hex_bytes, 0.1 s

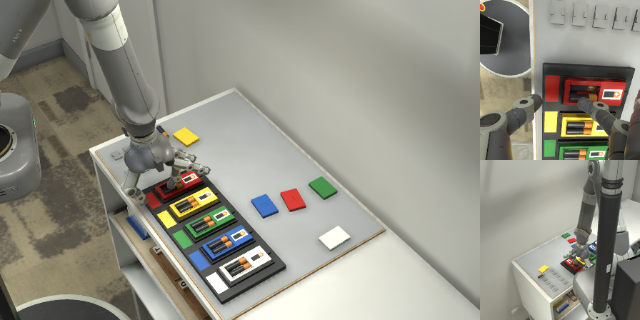R -230 1185 1140, 6 100 4, 82 -7 56, 57, tips 0 -41 176, 30 120 161, 0 39 177, -30 124 157. Base. Camera 1248, -2 69 72, 100 2 0

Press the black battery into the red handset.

7FF8047B9800800800A078008008008008147EF800800800800800800800800800
